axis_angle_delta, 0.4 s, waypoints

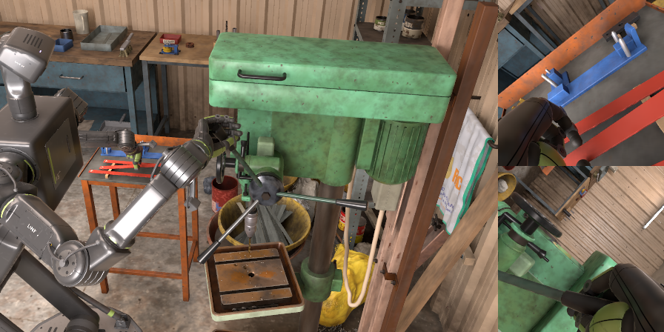R 593 -130 1330, 82 58 -2, -57 81 -13, 0, tips 16 56 119, 25 58 125, 5 39 120, -11 45 119, -27 50 109. L 138 594 749, -1 1 -100, 6 -100 -1, 8, tips 17 -31 107, 18 -61 108, 7 -45 63, -10 -43 56, -22 -42 51. Base. Camera 634 -1088 1864, -1 84 -54, 100 4 4

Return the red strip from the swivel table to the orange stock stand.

right position: 0.2 -0.7 -0.3; rotation: -0.60 0.16 0.78 0.2; thumb: 0.3 1.8 -1.0; index: -0.5 -2.1 -0.9; middle: 0.0 -0.2 -0.1; ring: 0.0 -0.3 -0.2; little: -0.1 0.0 0.0
left position: 0.0 -0.1 -2.2; rotation: 0.40 -0.62 0.67 0.4; gripper: 0.0; thumb: 0.1 -0.5 -0.3; index: 0.1 0.7 -0.4; middle: 0.0 0.0 0.0; ring: 0.0 0.0 0.0; little: 0.0 0.0 0.0
base: 0.0 0.0 0.0
